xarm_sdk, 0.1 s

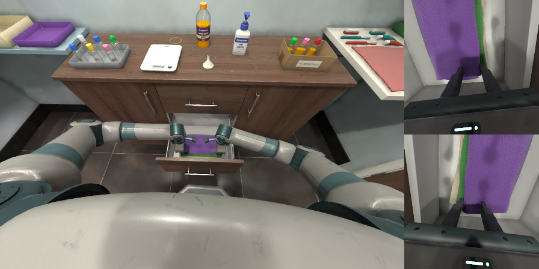R 477 -75 401, 10 0 -99, 99 4 10, 48. L 469 151 400, 10 1 -99, -99 -4 -10, 48. Base. Head 4 60. Camera 121 5 1208, 50 4 -87, 7 -100 0
right.set_servo_cartesian([476.8, -75.0, 400.7, 174.0, 0.1, 92.3])
right.set_gripper_position(316)
left.set_servo_cartesian([468.5, 150.8, 399.6, -174.0, 0.0, -87.4])
left.set_gripper_position(317)
base.move(0.0, 0.0, 0.0)
head.move(4.1, 60.0)

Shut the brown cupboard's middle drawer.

right.set_servo_cartesian([462.9, -74.7, 403.9, 178.9, 0.2, 92.3])
right.set_gripper_position(349)
left.set_servo_cartesian([456.3, 151.0, 403.2, -178.9, -0.1, -87.5])
left.set_gripper_position(350)
base.move(0.0, 0.1, 0.0)
head.move(4.1, 59.9)
